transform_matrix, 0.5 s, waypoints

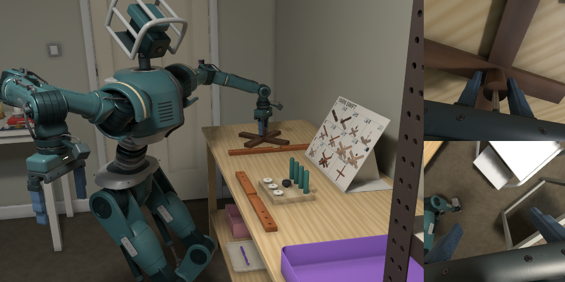R 197 -670 274, 0 0 -100, 0 -100 0, 110. L 276 692 46, 0 0 -100, -23 -97 0, 40. Base. Camera 781 -1296 659, -35 89 -31, 93 36 -3
right matrix: 1.000 0.000 0.000 0.197 0.000 -1.000 0.000 -0.670 0.000 0.000 -1.000 0.274; gripper: 0.110
left matrix: 0.973 -0.232 0.004 0.276 -0.232 -0.973 0.002 0.692 0.004 -0.002 -1.000 0.046; gripper: 0.040
base: 0.000 0.000 0.000

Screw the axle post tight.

right matrix: 1.000 0.000 0.000 0.196 0.000 -1.000 0.000 -0.670 0.000 0.000 -1.000 0.275
left matrix: 0.575 0.818 0.005 0.275 0.818 -0.575 0.005 0.692 0.007 0.002 -1.000 0.047
